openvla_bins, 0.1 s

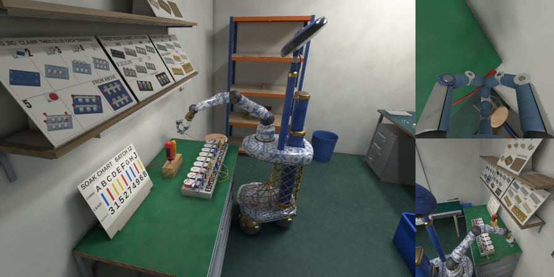R -226 -51 1808, -48 69 55, -12 -67 73, 2, tips 0 -9 133, 7 4 129, -8 6 133. Base. Camera 837, 0 -90 -43

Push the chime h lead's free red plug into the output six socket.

133 118 117 139 120 120 0 128 128 128 127 127 127 129 127 127 128 128 128
